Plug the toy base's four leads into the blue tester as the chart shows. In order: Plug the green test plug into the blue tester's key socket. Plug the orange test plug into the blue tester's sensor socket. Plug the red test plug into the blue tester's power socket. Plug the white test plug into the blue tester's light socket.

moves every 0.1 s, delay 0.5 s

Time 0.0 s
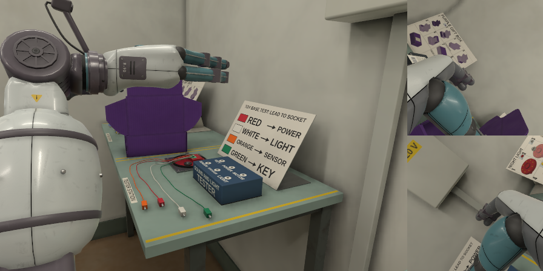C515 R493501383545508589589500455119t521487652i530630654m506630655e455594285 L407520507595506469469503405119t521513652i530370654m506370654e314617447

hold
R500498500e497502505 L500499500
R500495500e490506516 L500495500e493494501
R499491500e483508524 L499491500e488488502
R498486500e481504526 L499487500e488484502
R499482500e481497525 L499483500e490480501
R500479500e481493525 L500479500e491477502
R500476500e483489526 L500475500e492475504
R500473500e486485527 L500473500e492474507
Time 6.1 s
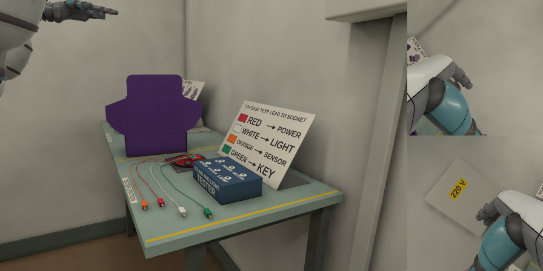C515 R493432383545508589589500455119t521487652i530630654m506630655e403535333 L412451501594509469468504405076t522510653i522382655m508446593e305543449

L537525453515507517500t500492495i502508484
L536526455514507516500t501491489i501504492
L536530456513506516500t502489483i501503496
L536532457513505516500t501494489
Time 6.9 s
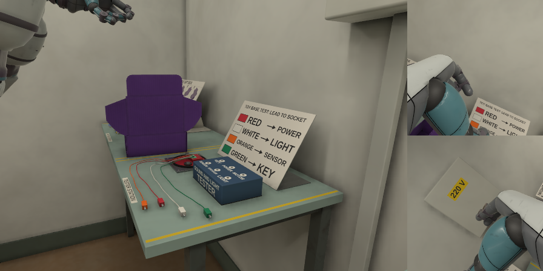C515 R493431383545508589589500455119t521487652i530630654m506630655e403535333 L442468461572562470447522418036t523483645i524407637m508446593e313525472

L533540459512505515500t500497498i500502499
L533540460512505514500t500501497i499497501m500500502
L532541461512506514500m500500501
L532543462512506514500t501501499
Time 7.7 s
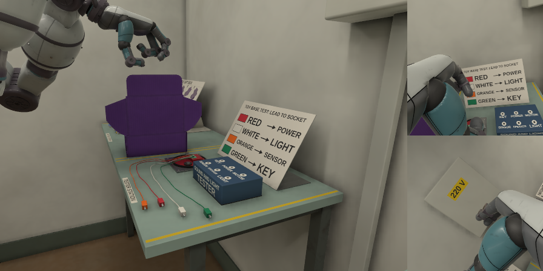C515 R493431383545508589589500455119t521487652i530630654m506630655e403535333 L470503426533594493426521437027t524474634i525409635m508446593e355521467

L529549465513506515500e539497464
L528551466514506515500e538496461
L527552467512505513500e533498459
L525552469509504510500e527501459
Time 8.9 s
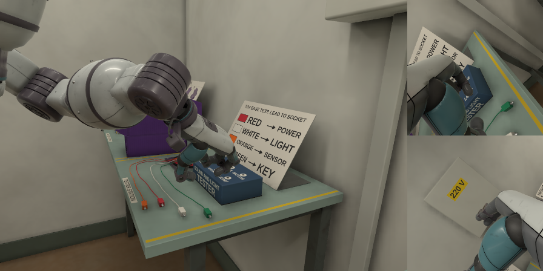C515 R493431383545508589589500455119t521487652i530630654m506630655e403535333 L503565385482590539409499459028t525475633i524408635m508446593e397521423

L500501501500500500500
hold
L500501501t499498500i500502500
L498503506t500495500i501505500
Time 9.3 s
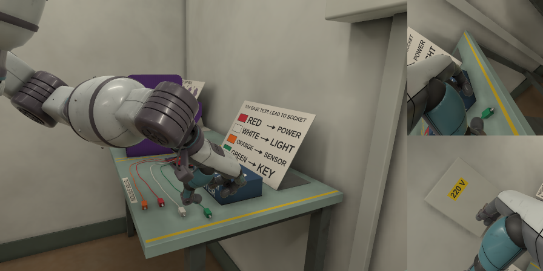C515 R493431383545508589589500455119t521487652i530630654m506630655e403535333 L505573382483591538409500459028t525475633i524408635m508446593e397522419

L495507513t500495500i501505500
L494515516t500496500i501505500
L495520514i501505500
L497519508t500498500i500505500
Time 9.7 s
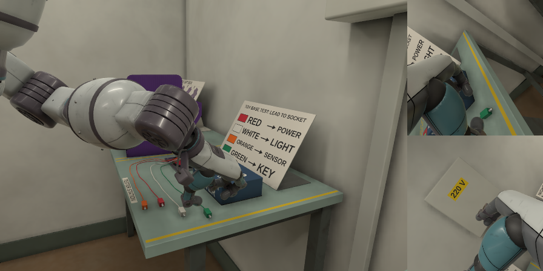C515 R493431383545508589589500455119t521487652i530630654m506630655e403535333 L505574382483591538409500459027t524475633i525408635m508446593e397522419

L499515503t500498500i500503500
L500511501t500497500
L500507500t500501500i500501500
L500504500t500497498i501505498m500500498
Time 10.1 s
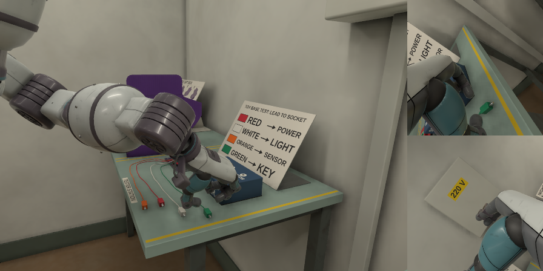C515 R493432383545508589589500455119t521487652i530630654m506630655e403535332 L503579388483591538409500459019t524469634i526415635m508446593e394525423

Lt500493497i501508497m500501496
Lt500492497i501508497
L500502501t500501501i499495502m500500502
Li498491504
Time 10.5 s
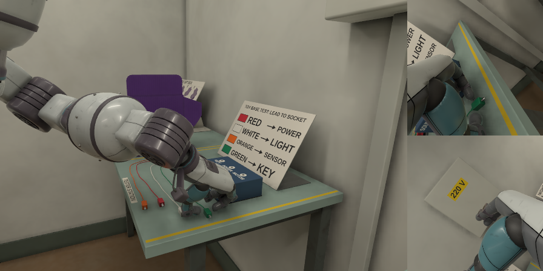C515 R493431383545508589589500455119t521487652i530630654m506630655e403535332 L503584389483591538409500459015t524467634i526418635m509446593e392526422

Lt500503502i499496504m500499503
Lt500497501i500502502
hold
Lt500495500i500504501
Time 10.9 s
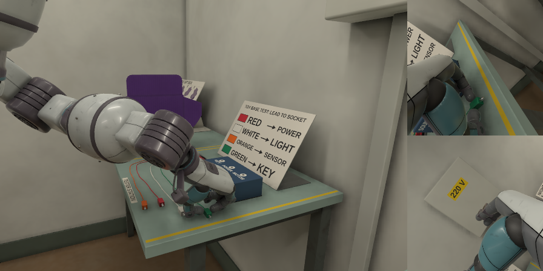C515 R493432383545508589589500455119t521487652i530630654m506630655e403535332 L503585389483591538409500459005t524461631i527425632m509447590e392526422

Lt500496500
Li500504501
Lt500497500i500504501
Lt500497500i500504501
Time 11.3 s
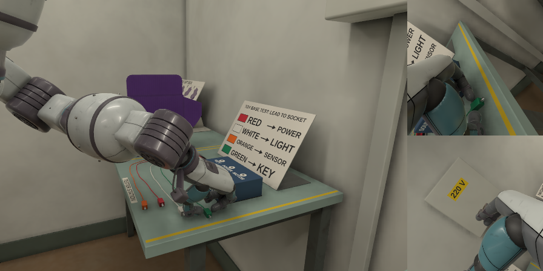C515 R493431383545508589589500455119t521487652i530630654m506630655e403535332 L503584389483591538409501459007t524462633i526423634m509446593e392526422

Lt500496500i501504501
Lt500498498i500503499
Lt501491495i502509495m500500497
Lt502485491i503516491m500501496
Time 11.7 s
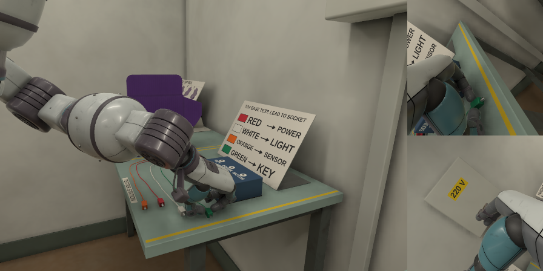C515 R493432383545508589589500455119t521487652i530630654m506630655e403535332 L503584389483591538409501459002t524458633i527426635m509446592e392526422

Lt502484491i503516491m500500496
Lt502484492i503516492m500500496
Lm500500496
Lm500500496
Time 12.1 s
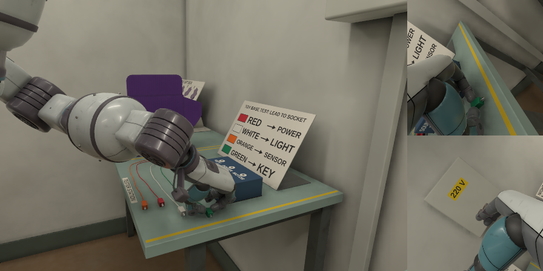C515 R493432383545508589589500455119t521487652i530630654m506630655e403535332 L503584389483591538409501459000t524456633i527427634m509446592e392526422

Lm500500496
hold
L499502500m500500496
L497499496e502498502
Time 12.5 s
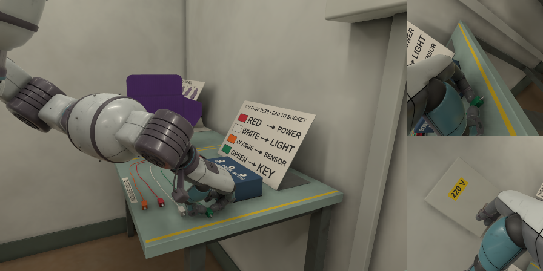C515 R493431383545508589589500455119t521487652i530630654m506630655e403535333 L503584389483591538409501459000t524455632i527427634m509446586e392526422

L494497492
L492497486t502485492i503515492m500498499
L491499482t502489495i502511495m500498498
L492503486t501493497i501508497
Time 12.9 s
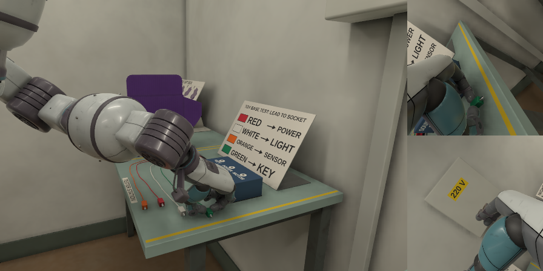C515 R493431383545508589589500455119t521487652i530630654m506630655e403535333 L503584389483591538409500459000t524455632i527427634m509446581e392526422

L496505492t501494497i501507497
L499504496
Lt501493496i501508496
Lt502491496i502510496m500500501
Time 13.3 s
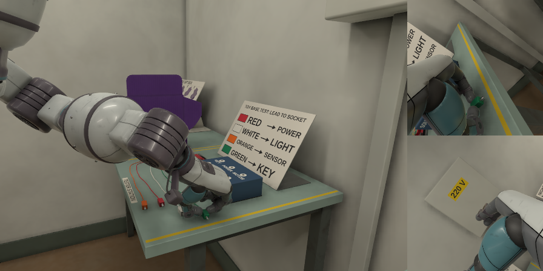C515 R493431383545508589589500455119t521487652i530630654m506630655e403535333 L500583383483591538409500459000t524455632i527428634m509444579e392527421

Lt502489495i502511495
Lt501491496i502509496
L499502499t500497499i500503499m500500499
L499501499t500501500i500499500m500500499
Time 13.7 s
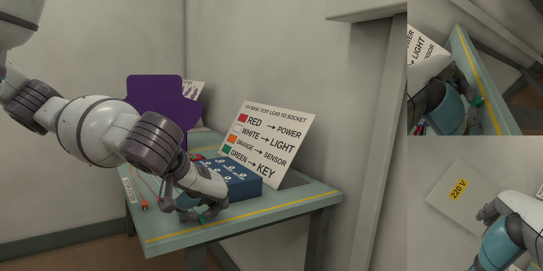C515 R493431383545508589589500455119t521487652i530630654m506630655e403535333 L499584381483591538409500459000t524456632i527428634m509444578e392527420

hold
Lt500501500i500499500
Lt500501500i500499500
Lt500503499i499497500
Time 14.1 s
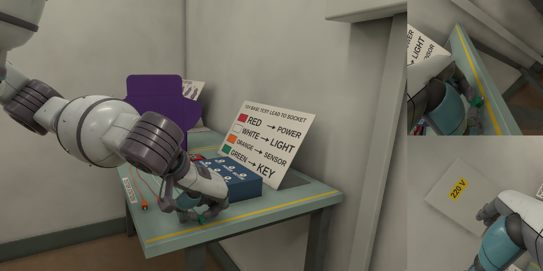C515 R493431383545508589589500455119t521487652i530630654m506630655e403535333 L499584381483591538409500459000t524456632i527428634m509444578e392527420

Lt500504499i499496500
Lt500503500i499496501
L500500500499500500500t500501500i499496500
L500500501492500497500i499497501
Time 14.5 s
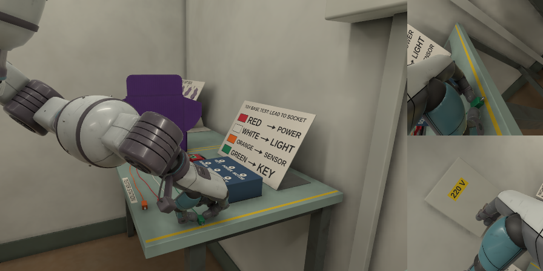C515 R493431383545508589589500455119t521487652i530630654m506630655e403535333 L499584381483591538409500459003t524458633i527426634m509444578e392528420

L500501502484500493500i500499500m500500501
L499501504478499489500t500500501i500501501m500501507
L498501504473499487500e463515529
L498501504472499487500t500501501m500500507
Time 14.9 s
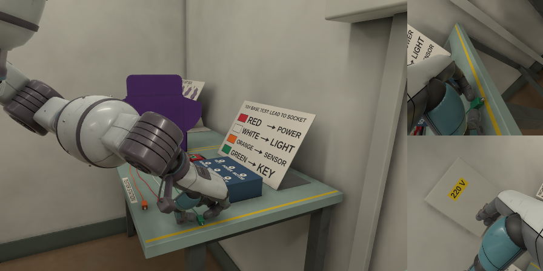C515 R493431383545508589589500455119t521487652i530630654m506630655e403535333 L499584381483591538409500459008t524461632i526422634m509444578e392528420

L499501504472499486500m500500507
L499502503471499486500i500499500m500501506
L498503504471500486500m500501505
L498503504471499486500m500500503e460511515
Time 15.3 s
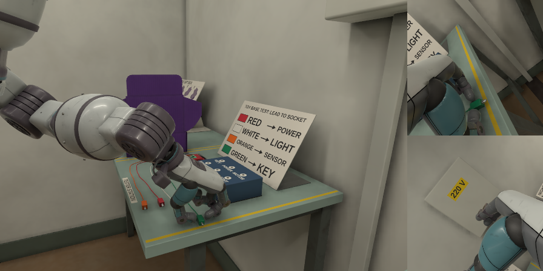C515 R493431383545508589589500455119t521487652i530630654m506630655e403535333 L499585380496600508409500458008t524461633i526422635m509445583e380533429

L499504503471499487500
L500504503476499489500
L500504502483499491500
L500504501491499495500
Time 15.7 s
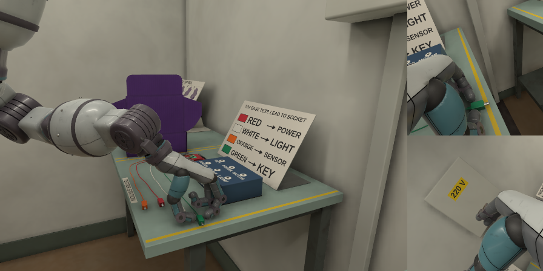C515 R493431383545508589589500455119t521487652i530630654m506630655e403535333 L500585380515593467409500458008t524462633i526421635m509446591e363539437

hold
Lt499500501
hold
Lt499499501i500501500
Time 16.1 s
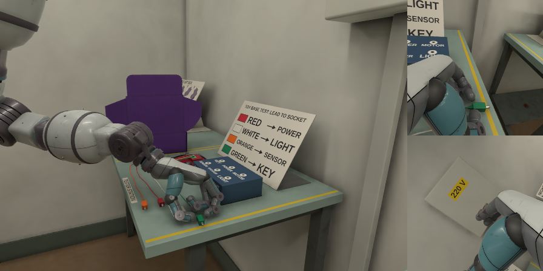C515 R493431383545508589589500455119t521487652i530630654m506630655e403535333 L500585380529574439410500457009t525462633i526421635m509446593e352542441

Lt499496500i500505500
hold
Lt499496500i501505500
Li501505500
Lt499497500i501505500
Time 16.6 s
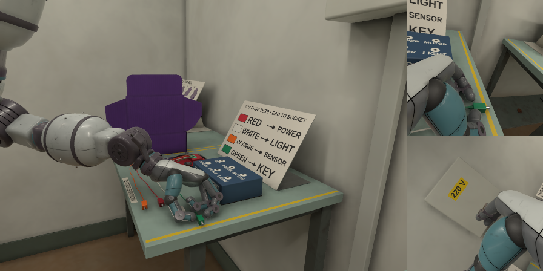C515 R493431383545508589589500455119t521487652i530630654m506630655e403535333 L500585380530572437410500457008t525462633i526421635m509446593e351542441

Lt499501500i500501500
Lt499493497i501507496m500500498
Lt500486493i502514492m500501496
Lt501481491i503518490
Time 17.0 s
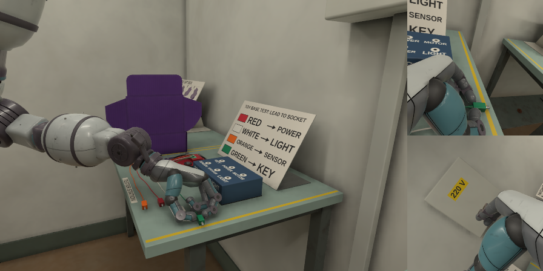C515 R493431383545508589589500455119t521487652i530630654m506630655e403535333 L500585380530572437410500456002t526459633i527427635m509446593e351542441

Lt501481491m500500496
Lm500500496
Lt501481490m500500496
Li501517489m500500496
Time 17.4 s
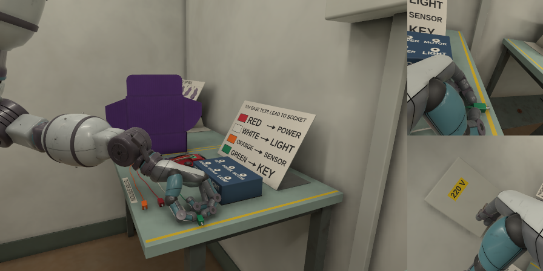C515 R493431383545508589589500455119t521487652i530630654m506630655e403535333 L500585380531572437410500456000t526458633i527430635m509446591e351542441

hold
Lm500500496
hold
L500500500i504518489m500499497
